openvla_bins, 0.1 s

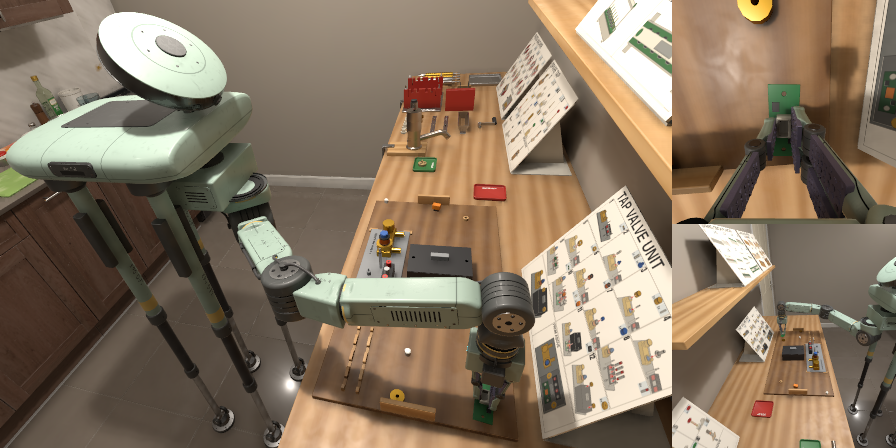R 277 310 686, 12 79 60, 92 13 -36, 15. Base. Camera 727, -12 -79 -60

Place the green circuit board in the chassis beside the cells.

124 118 126 128 128 128 21 128 128 128
